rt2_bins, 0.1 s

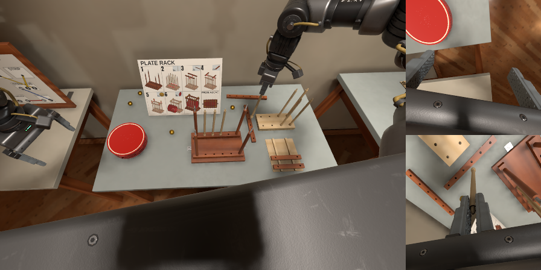R 553 -352 1062, 0 0 -100, -79 62 0, 9. L 402 380 1133, 0 0 -100, -87 50 0, 110. Base. Head -11 61. Camera 114 -12 1572, 47 -9 -88, -18 -98 0

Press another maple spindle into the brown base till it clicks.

0 124 147 128 128 128 128 255 128 128 128 128 128 128 0 128 128 128 128 128
